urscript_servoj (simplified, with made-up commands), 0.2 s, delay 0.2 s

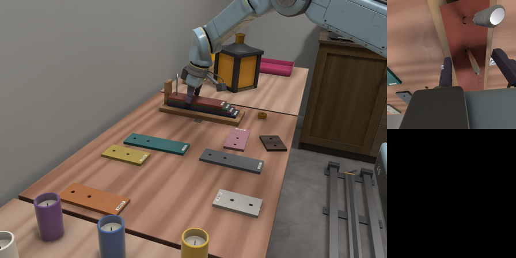R joints 24 68 -7 59 5 50 -51, 703 -306 56, 22 0 -97, 0 -100 0, 68. Torso joints 541. Base. Camera 359 673 459, 28 -85 -44, -94 -34 5
servoj([0.4177, 1.1949, -0.1246, 1.0253, 0.0949, 0.8666, -0.8932])
rq_move(15)
set_torso([0.541])
set_base([0.000, 0.000, 0.0000])

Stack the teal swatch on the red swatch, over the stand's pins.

servoj([0.3871, 1.0872, -0.1360, 1.0809, 0.0657, 0.9265, -0.8856])
set_base([0.000, 0.000, 0.0001])
